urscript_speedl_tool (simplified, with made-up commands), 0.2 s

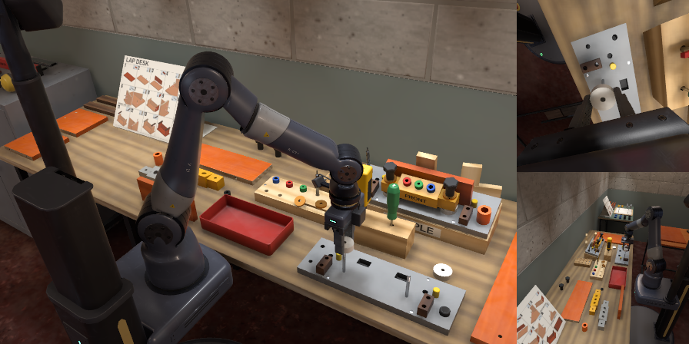R 137 781 860, 0 100 0, 57 0 82, 41. Base. Camera 899, -5 55 84, 100 9 0

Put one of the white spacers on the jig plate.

speedl(in_tool([0.003, 0.000, 0.047, 0.01, 0.04, 0.00]), a=5)
rq_move(173)
set_base([0.000, 0.000, 0.00])
